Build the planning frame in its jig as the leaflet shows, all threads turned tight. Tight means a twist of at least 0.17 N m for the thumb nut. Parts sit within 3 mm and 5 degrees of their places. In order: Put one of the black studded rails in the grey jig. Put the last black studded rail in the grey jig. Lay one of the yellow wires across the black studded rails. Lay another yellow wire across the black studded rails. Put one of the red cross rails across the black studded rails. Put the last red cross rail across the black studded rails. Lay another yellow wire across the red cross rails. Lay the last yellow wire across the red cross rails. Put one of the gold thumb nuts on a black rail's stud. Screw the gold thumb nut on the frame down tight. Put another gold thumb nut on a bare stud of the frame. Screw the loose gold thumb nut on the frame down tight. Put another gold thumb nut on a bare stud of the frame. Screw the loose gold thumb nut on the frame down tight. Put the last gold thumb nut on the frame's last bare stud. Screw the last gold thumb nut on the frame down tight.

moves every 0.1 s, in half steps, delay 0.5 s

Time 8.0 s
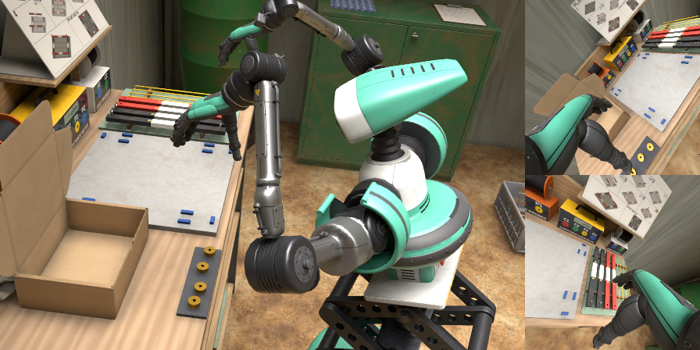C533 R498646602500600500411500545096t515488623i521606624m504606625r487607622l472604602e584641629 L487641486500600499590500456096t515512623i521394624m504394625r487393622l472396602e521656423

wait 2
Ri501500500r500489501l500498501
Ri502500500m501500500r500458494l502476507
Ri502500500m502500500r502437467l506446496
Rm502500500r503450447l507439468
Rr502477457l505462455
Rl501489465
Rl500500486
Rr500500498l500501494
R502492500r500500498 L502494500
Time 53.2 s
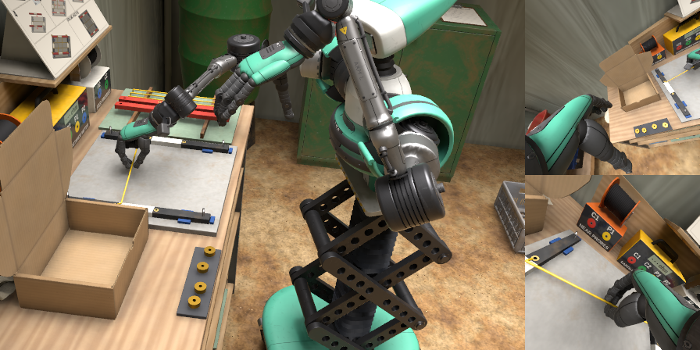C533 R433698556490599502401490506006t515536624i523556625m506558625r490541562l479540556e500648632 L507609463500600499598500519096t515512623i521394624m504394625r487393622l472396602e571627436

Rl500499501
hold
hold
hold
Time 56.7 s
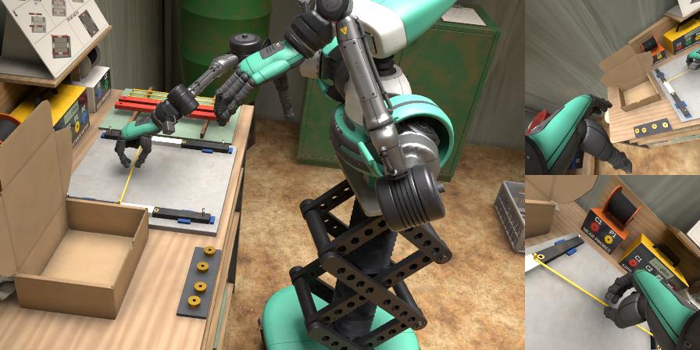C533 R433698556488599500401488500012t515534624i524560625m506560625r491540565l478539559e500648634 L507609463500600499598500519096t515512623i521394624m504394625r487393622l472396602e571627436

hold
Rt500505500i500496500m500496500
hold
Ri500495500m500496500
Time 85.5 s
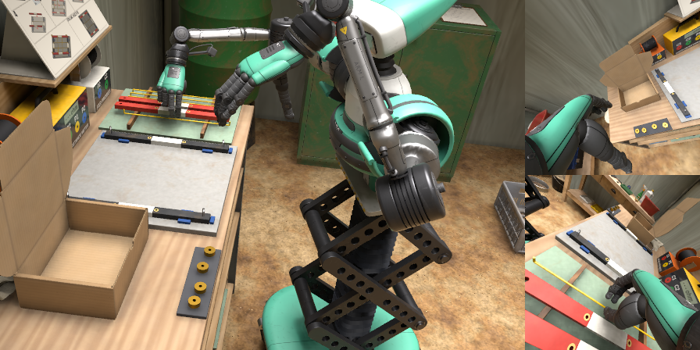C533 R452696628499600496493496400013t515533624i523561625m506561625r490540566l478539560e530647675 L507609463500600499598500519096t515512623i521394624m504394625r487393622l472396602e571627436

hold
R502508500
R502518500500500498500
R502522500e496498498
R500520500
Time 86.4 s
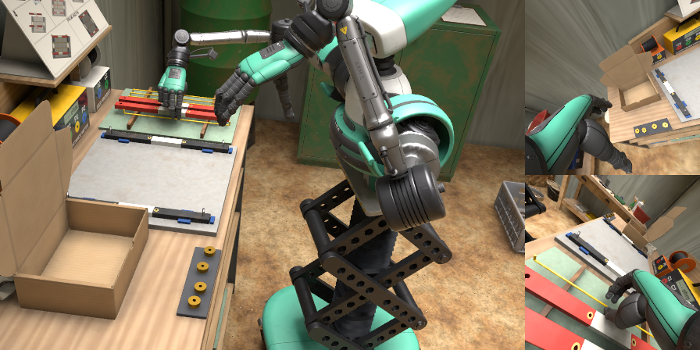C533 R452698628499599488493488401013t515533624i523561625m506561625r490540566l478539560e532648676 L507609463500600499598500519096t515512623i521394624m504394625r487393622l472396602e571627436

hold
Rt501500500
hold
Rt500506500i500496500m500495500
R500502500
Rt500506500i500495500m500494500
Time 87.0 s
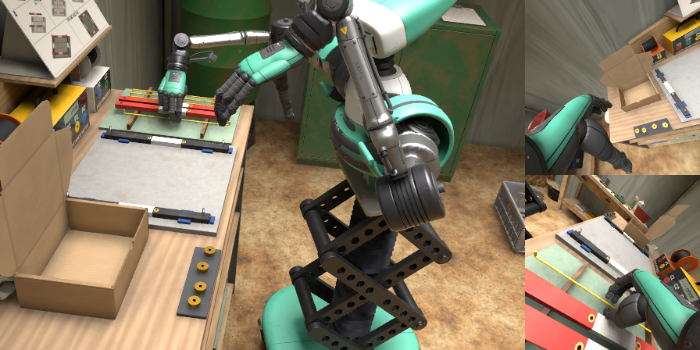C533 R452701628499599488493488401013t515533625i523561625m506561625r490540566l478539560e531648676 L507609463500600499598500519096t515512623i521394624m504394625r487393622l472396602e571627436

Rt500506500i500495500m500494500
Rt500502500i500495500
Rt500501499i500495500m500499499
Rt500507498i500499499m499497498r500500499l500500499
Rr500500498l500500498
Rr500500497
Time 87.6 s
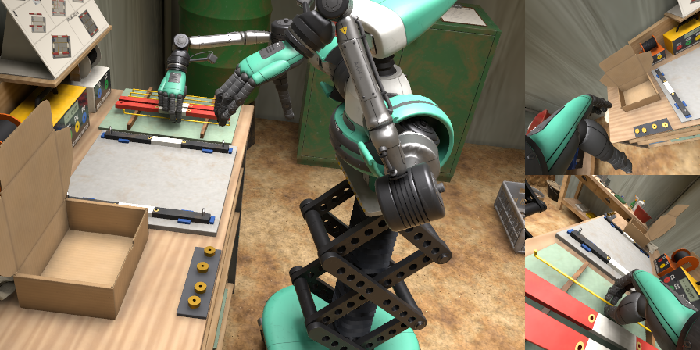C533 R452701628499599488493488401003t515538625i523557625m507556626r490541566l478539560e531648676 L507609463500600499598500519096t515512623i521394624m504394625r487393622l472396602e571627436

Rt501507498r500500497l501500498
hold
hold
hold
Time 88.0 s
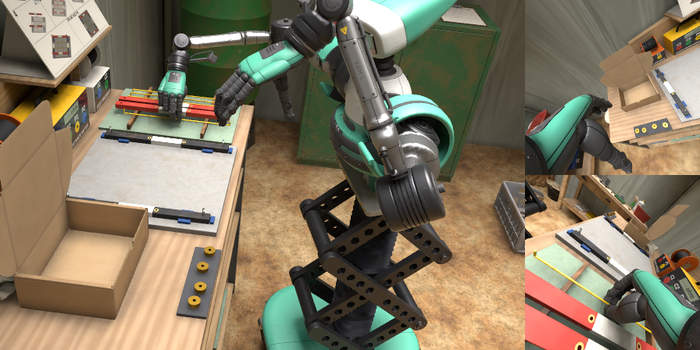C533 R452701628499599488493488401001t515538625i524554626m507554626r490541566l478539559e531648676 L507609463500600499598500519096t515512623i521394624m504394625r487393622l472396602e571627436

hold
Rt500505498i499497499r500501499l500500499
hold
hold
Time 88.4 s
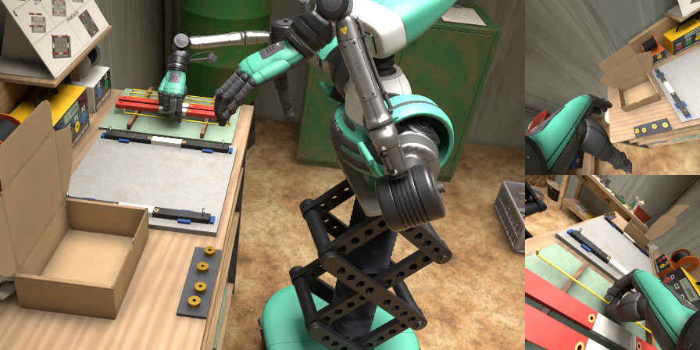C533 R452701628499599488493488401001t515540625i524556625m506555626r490540562l479540557e531648676 L507609463500600499598500519096t515512623i521394624m504394625r487393622l472396602e571627436

hold
R500490498508500499500
R500482496516500499500
R499486490524502498500
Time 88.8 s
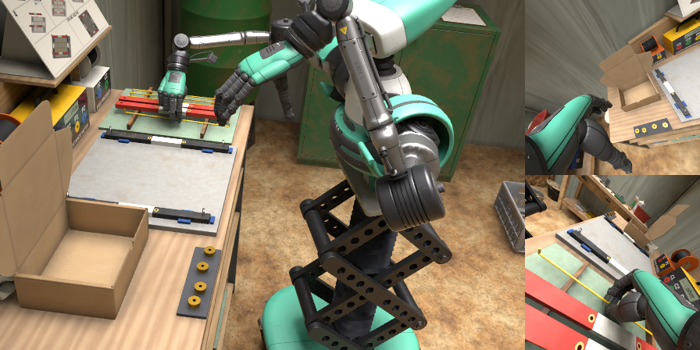C533 R452701628499599488493488401001t515539625i524556625m506555626r490541562l479540556e531648676 L507609463500600499598500519096t515512623i521394624m504394625r487393622l472396602e571627436

R499496488532502496500
R499498486538500497500
R499498486538502497500
R499500486538502497500
R499500488538502497500
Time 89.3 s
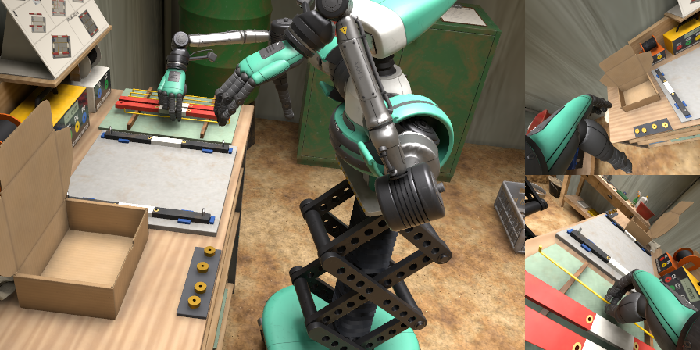C533 R452699628499600494493494400001t515539625i524555625m506554626r490541561l479540556e531647675 L507609463500600499598500519096t515512623i521394624m504394625r487393622l472396602e571627436

R499500488538502497500
R499502488538500495500
R499502486538500495500e461486463
R499504486538502497500
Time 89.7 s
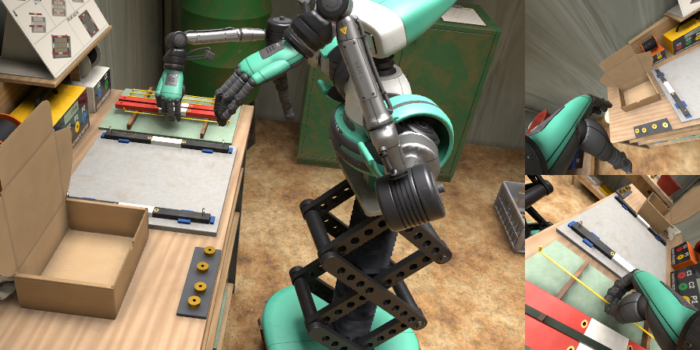C533 R452699626502598520492520402001t515539625i524555625m506554626r490541561l479540556e526646672 L507609463500600499598500519096t515512623i521394624m504394625r487393622l472396602e571627436

R499502488538502497500
R499504490536502497500
R499508492528500498500
R500510494520500499500
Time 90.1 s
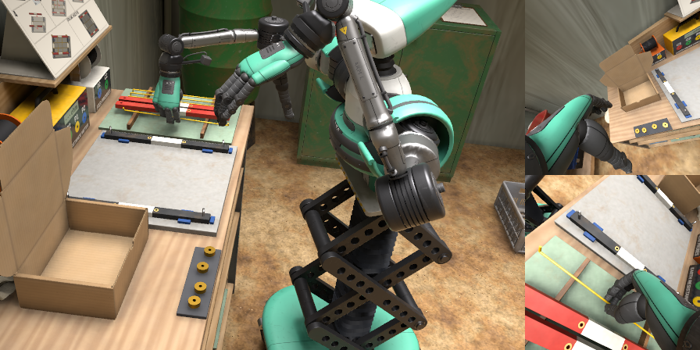C533 R452699625505588547491547412001t515539625i524555625m506554626r490541561l479540556e519644667 L507609463500600499598500519096t515512623i521394624m504394625r487393622l472396602e571627436

R500508496510500499500
hold
hold
hold
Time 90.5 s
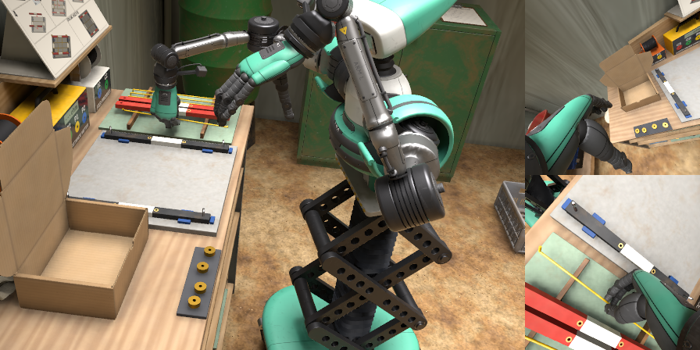C533 R451699623508572569492570429001t515539625i524555625m506554626r490541561l479540556e512642658 L507609463500600499598500519096t515512623i521394624m504394625r487393622l472396602e571627436

R502500500
R502504500502500500500
hold
R500504500
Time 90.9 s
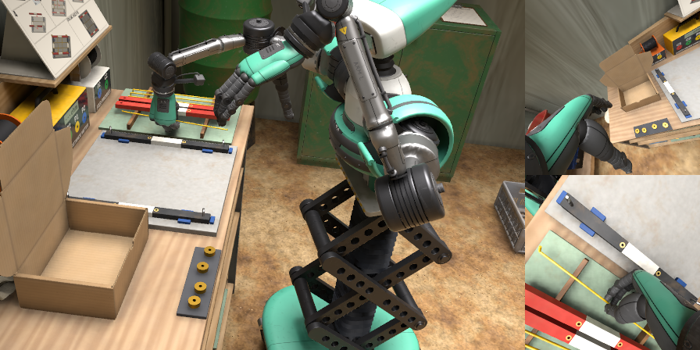C533 R451701622509565576492576436001t515539625i524555625m506554626r490541561l479540556e509643655 L507609463500600499598500519096t515512623i521394624m504394625r487393622l472396602e571627436

hold
hold
hold
hold
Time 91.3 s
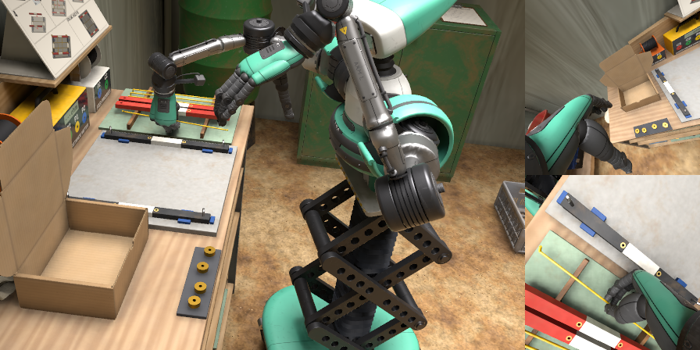C533 R451701622509565576492576436001t515539625i524555625m506554626r490541561l479540556e509643655 L507609463500600499598500519096t515512623i521394624m504394625r487393622l472396602e571627436

hold
Rt500503499i500499499m500498499
Rt500501500i500501500m500500501
Rt500499500m500501500
Rt500498500i500502500m500502500
Ri500503500m500503499
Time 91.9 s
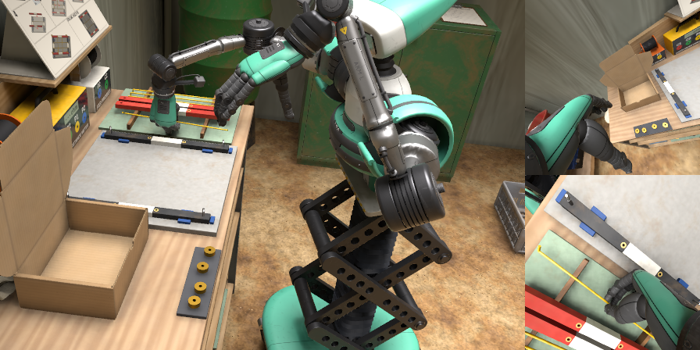C533 R451702622509564576492577436001t515539625i524555625m506554626r490541561l479540556e509643655 L507609463500600499598500519096t515512623i521394624m504394625r487393622l472396602e571627436

Rt500497500i500503500m500503500
Rt500495500i500504501m500505500r500500502l500500501
R500500498t500496500m500506500r500499503l500500502
Rm500506500
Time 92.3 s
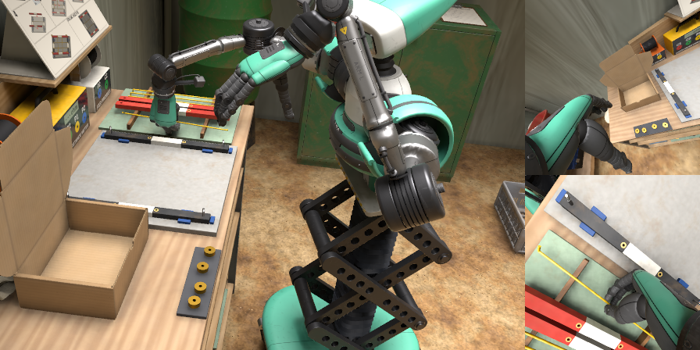C533 R451702622509564576492577436003t515537625i524556625m506555626r490541561l479540556e509643655 L507609463500600499598500519096t515512623i521394624m504394625r487393622l472396602e571627436

Rm500507501r500500502l500500502
Rt500500499m501507501r500500502
Rm501508502
Rl501500501
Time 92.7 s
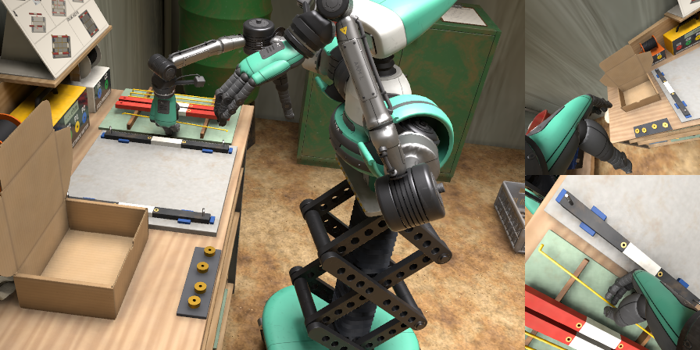C533 R451702622509564576492577436010t515534625i524560626m506557625r490541562l479540556e509643655 L507609463500600499598500519096t515512623i521394624m504394625r487393622l472396602e571627436

Rm501508503
R502502496m501509503
R502502494
R502500494m500510503
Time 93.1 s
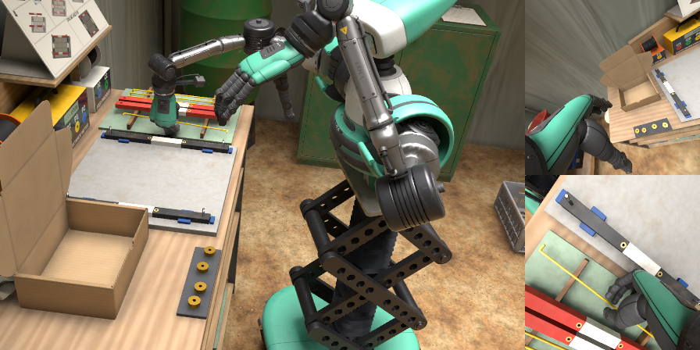C533 R451701622509564576492577436012t515532624i524561626m506558623r490541565l478539559e509643655 L507609463500600499598500519096t515512623i521394624m504394625r487393622l472396602e571627436

R500500494
R499496488m500510503
R499486480m501509503
R497482480494500500500
R497482490486500501500m500501501
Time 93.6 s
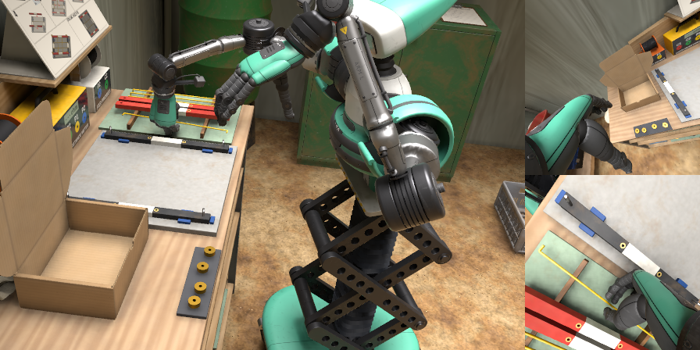C533 R451701622509564576492577436012t515532624i524561626m506559624r490540566l479539559e509643654 L507609463500600499598500519096t515512623i521394624m504394625r487393622l472396602e571627436

R500486500478502504500m499494499
R503490508470502504500m499493498
R503494512466500504500
R501494512464500505500
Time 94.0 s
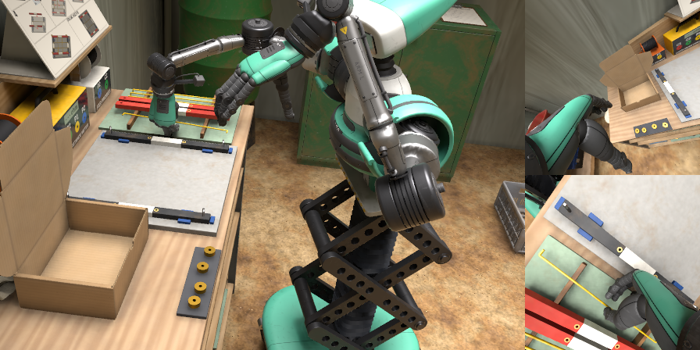C533 R451699619509565576492576436017t515532624i524561626m507568627r490540566l479539559e508643653 L507609463500600499598500519096t515512623i521394624m504394625r487393622l472396602e571627436

R501494512464502505500
R501494512462502505500m500499500
R503496512462502505500
R503494514464502505500e534500532
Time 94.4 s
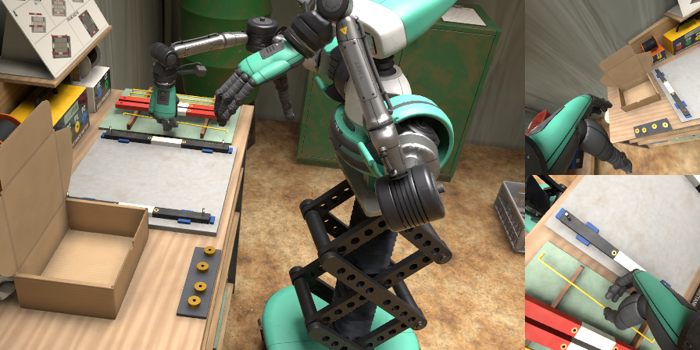C533 R451697619507578562490563423014t515532624i524561626m506562626r490540566l479539559e511643658 L507609463500600499598500519096t515512623i521394624m504394625r487393622l472396602e571627436

R501496514464500505500
R501496512464500505500
R503498512464502505500
R501496512464502505500
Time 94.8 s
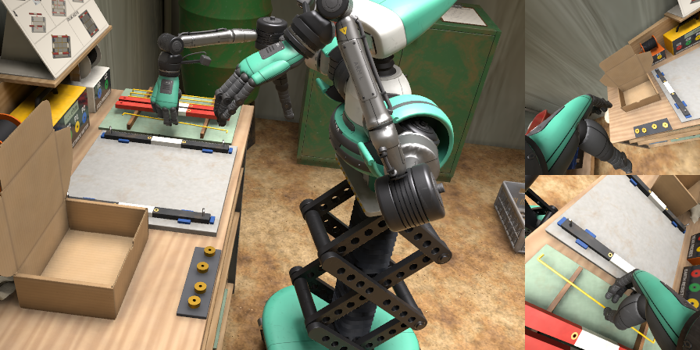C533 R451697620504592539487539409014t515532624i524561626m506561625r490540566l479539559e519644666 L507609463500600499598500519096t515512623i521394624m504394625r487393622l472396602e571627436

R501496512466502504500
R501498510472500504500
R501498508482500501500
hold
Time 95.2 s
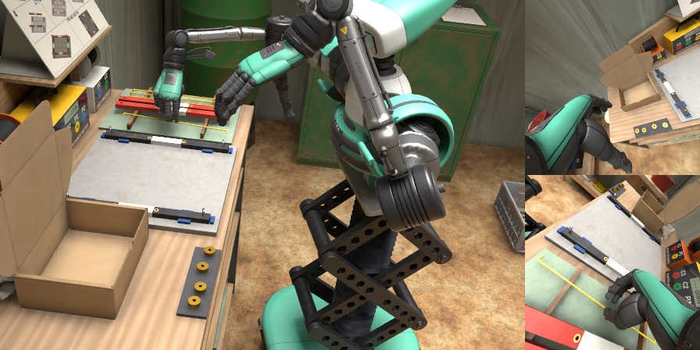C533 R451696622501599513486513402013t515532624i524561626m506561625r490540566l479539559e526645673 L507609463500600499598500519096t515512623i521394624m504394625r487393622l472396602e571627436

hold
R500500498500500500500
hold
hold
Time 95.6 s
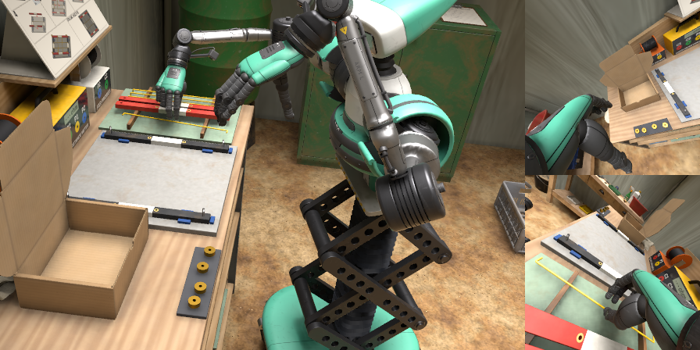C533 R451695623498599490485490402013t515532624i524561626m506561625r490540566l479539559e532647676 L507609463500600499598500519096t515512623i521394624m504394625r487393622l472396602e571627436

hold
R502506500500502500500
R502514502
R500518502500502500500
R500516502500502500500
R500516500500502500500
R500514500500502500500
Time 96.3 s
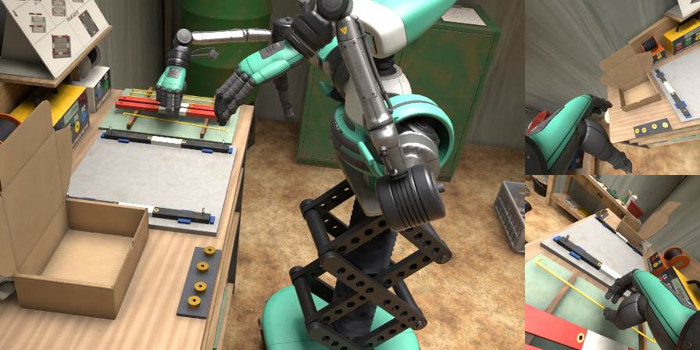C533 R451695623498599488485488402013t515532624i524561626m506561625r490540566l479539559e532647676 L507609463500600499598500519096t515512623i521394624m504394625r487393622l472396602e571627436

R500510500
hold
hold
hold
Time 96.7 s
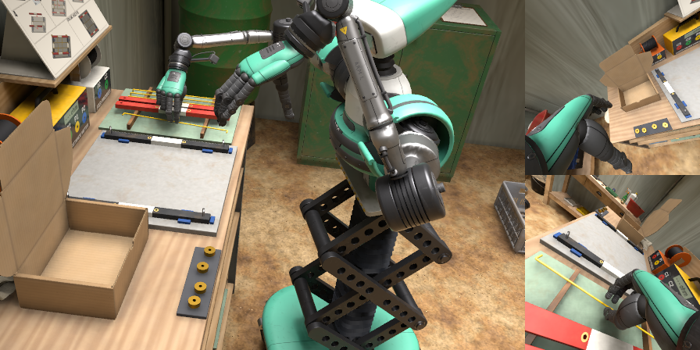C533 R451699624498599488484488402013t515532624i524561626m506561625r490540566l479539559e533648677 L507609463500600499598500519096t515512623i521394624m504394625r487393622l472396602e571627436

Rt500504501i500493500m500495500
hold
Rt500504500i500492499m500495500
Rt500506500i500494499m500495500
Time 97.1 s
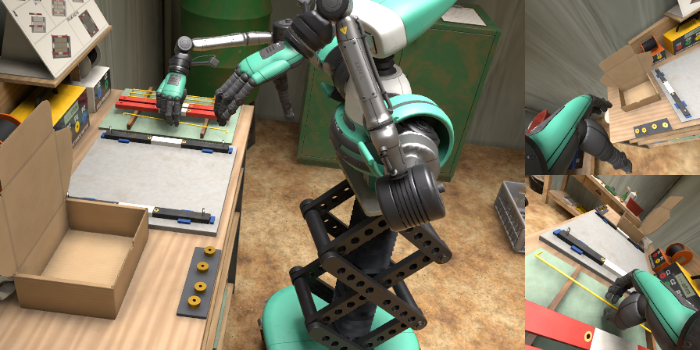C533 R451701624498599488483488402013t515532624i524561626m506561625r490540566l479539559e533648677 L507609463500600499598500519096t515512623i521394624m504394625r487393622l472396602e571627436

Rt500506500m500495500
Rt501504499i499498499m500499499
Rt501504498i499497499r500500498l500500498
Rr500500497
Ri499498499l500500498
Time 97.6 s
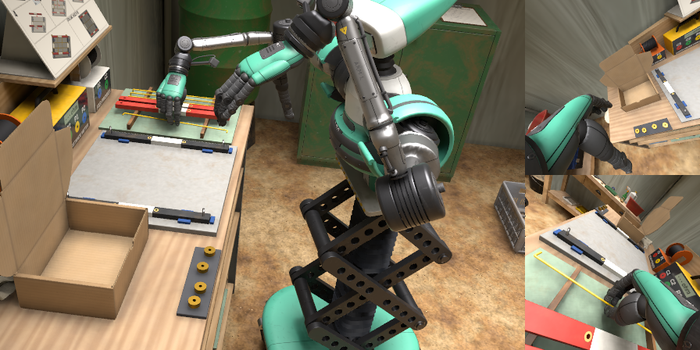C533 R451701624498599488483488402003t515536625i524554626m506555626r490540566l479539559e533648677 L507609463500600499598500519096t515512623i521394624m504394625r487393622l472396602e571627436

R500494500504500500500m500498499r500500498l500500498
R500486498510500499500
R500484496518498499500
R500490494528498496500
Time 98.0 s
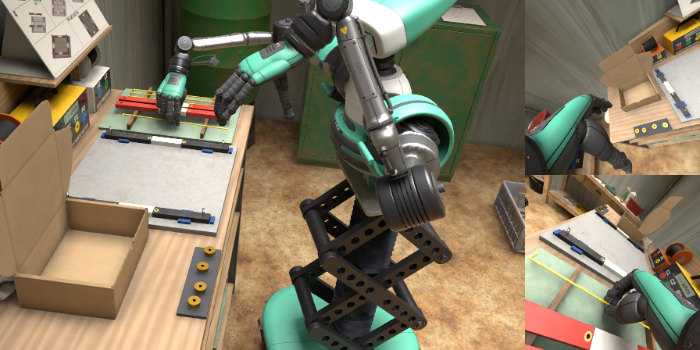C533 R451701624498599488483488402001t515537625i524553626m506555625r490540565l479539558e533648677 L507609463500600499598500519096t515512623i521394624m504394625r487393622l472396602e571627436

R499496492536498493500
R499500492538498495500
R499500492538498495500e470486478
R500500494538498495500
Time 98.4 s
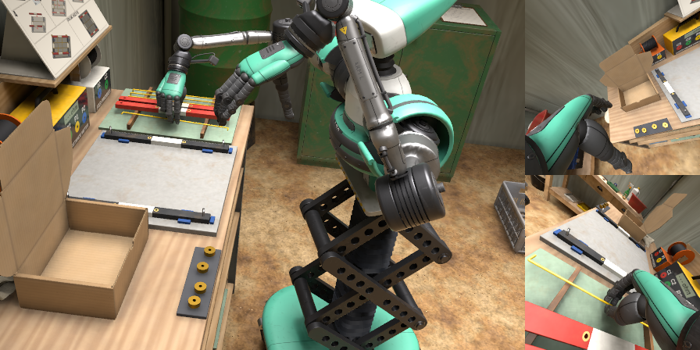C533 R451699624498600494483493402001t515537624i523553626m506554625r490540563l479540556e532648676 L507609463500600499598500519096t515512623i521394624m504394625r487393622l472396602e571627436

R500500494538498495500
R501502492538498493500
R499502492538498495500
R500502494538498495500
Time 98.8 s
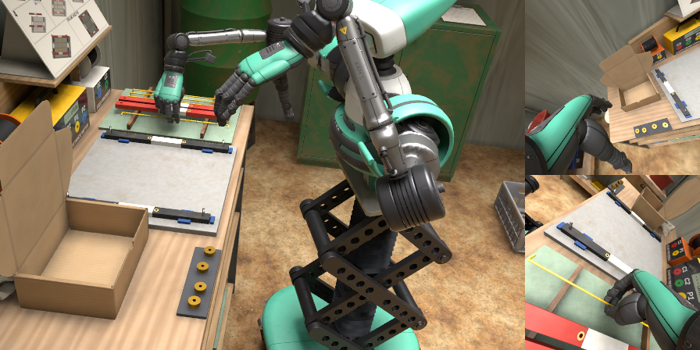C533 R451699623502598519485519403001t515537624i523553625m506554625r490540562l479539556e527646673 L507609463500600499598500519096t515512623i521394624m504394625r487393622l472396602e571627436

R500502494538498495500
R499502492538498495500
R500506494534498496500
R502512496526498496500
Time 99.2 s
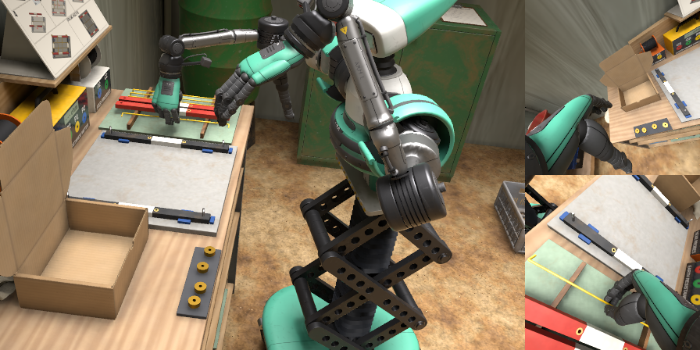C533 R451699623506589546487546412001t515537624i523553626m506554625r490540562l479539556e520644667 L507609463500600499598500519096t515512623i521394624m504394625r487393622l472396602e572626436

R502512498516498497500
hold
hold
hold
